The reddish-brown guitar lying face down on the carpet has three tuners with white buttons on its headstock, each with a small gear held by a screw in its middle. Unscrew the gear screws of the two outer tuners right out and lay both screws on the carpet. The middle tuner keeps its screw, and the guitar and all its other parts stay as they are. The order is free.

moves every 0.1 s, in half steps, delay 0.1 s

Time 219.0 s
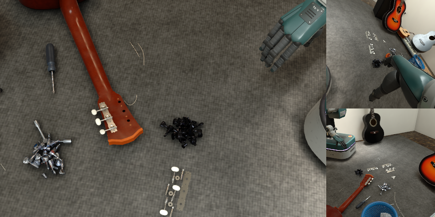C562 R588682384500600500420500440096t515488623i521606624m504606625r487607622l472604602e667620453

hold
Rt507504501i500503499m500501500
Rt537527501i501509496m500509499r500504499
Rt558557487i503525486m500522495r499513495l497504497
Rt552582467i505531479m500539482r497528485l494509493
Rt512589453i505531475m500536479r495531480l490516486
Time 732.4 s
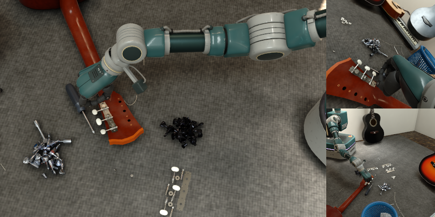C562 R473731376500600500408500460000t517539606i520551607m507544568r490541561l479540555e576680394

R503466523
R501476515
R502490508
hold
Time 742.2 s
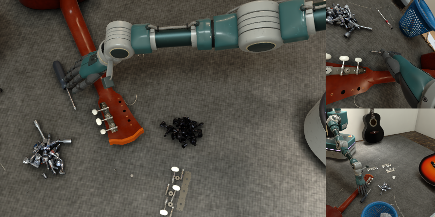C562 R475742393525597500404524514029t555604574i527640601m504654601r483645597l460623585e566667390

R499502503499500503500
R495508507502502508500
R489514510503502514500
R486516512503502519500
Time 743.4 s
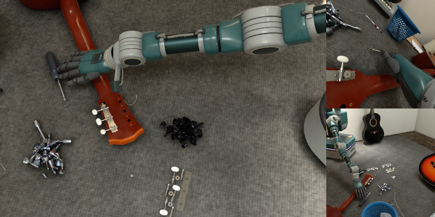C562 R468750400496600504402495518028t555604574i527641601m504652603r483645597l460623585e572675393

Ri500502497m500499501
Ri500503496
Rm501501500
Ri500503496
Rm501500501
R502496499
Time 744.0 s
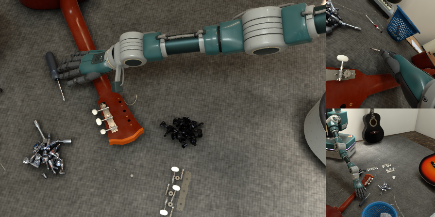C562 R468750400496600504402495518028t555604574i526641601m504652603r483645597l460623585e572675393

Rm501500500
Rm500502498
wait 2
R504492498
R506486499
R509476500
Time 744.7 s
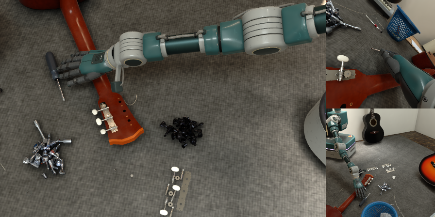C562 R468750400496600504402495518029t555604574i526641601m504654602r483645597l460623585e573677394

R512462498
R519446497
R529434496
R538420496
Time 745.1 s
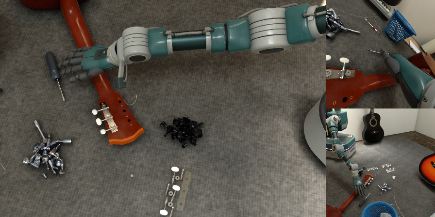C562 R471741399496600504402495518029t555604574i526641601m504654602r483645597l460623585e580683401

R548412493
R554410492
R559414492
R557422492
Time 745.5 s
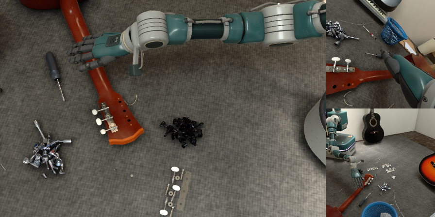C562 R482723398495600504402494518029t555604574i526641601m504654602r483645597l460623585e590687410

R553434493
R540452495
R528466497
R515480499
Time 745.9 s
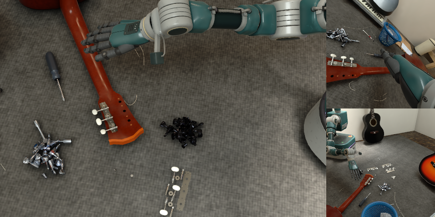C562 R491711397495600504402495518029t555604574i526641601m504654602r483645597l460623585e594688415

hold
hold
hold
hold
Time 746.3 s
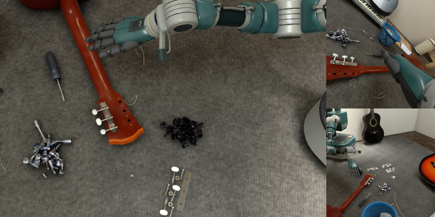C562 R493710397496600504402495518029t555604574i526641600m504654602r483645597l460623585e594688415

hold
hold
R500500500
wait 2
R500498500
hold
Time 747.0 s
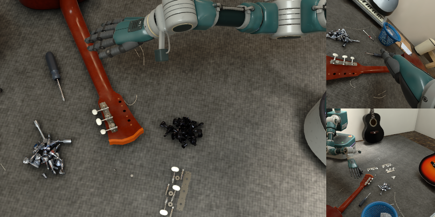C562 R493710397496600504402495518029t555604574i526641600m504654602r483645597l460623585e594688415

hold
hold
hold
hold
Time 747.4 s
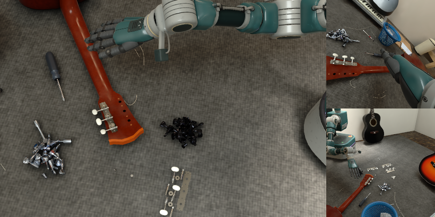C562 R493710397496600504402495518029t555604574i526641600m504654602r483645597l460623585e594688415

hold
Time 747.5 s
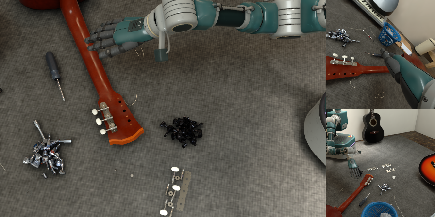C562 R493710397496600504402495518029t555604574i526641600m504654602r483645597l460623585e594688415

hold
hold
hold
hold
hold
hold
hold
hold
hold
hold
hold
hold
hold
hold
hold
hold
hold
hold
hold
hold
hold
hold
hold
hold
hold
hold
hold
hold
hold
hold
hold
hold
hold
hold
hold
hold
hold
hold
Ri500503497
hold
Ri501504495
Ri500502498
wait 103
done
